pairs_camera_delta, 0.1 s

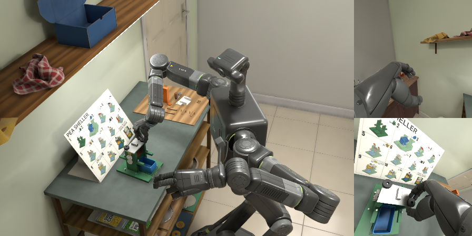R -169 102 1917, 4 80 59, -66 -42 62, 26, tips 15 27 124, 24 68 125, 6 67 125, -10 41 60, -22 41 55. L -31 201 1202, -65 33 69, 75 10 66, 61, tips 15 -8 124, 24 -85 125, 6 -85 125, -10 -40 66, -21 -39 59. Base. Camera 1382, -3 -80 -59

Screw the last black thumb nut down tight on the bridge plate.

R: position x=+0 y=+0 z=+1 rotation rx=-0.7 ry=-15.6 rz=-10.9 grip=+1 thumb thumb_x=+0 thumb_y=+0 thumb_z=+0 index index_x=+0 index_y=+0 index_z=+0 middle middle_x=+0 middle_y=+1 middle_z=+0 ring ring_x=+0 ring_y=+0 ring_z=+4 little little_x=+1 little_y=-1 little_z=+3 | L: position x=+0 y=+0 z=+0 grip=+1 thumb thumb_x=+0 thumb_y=+0 thumb_z=+0 index index_x=+0 index_y=+0 index_z=+0 middle middle_x=+0 middle_y=+0 middle_z=+0 ring ring_x=+0 ring_y=+0 ring_z=+0 little little_x=+0 little_y=+0 little_z=+0 | base forward=+0 left=+0 turn_left=+0.0
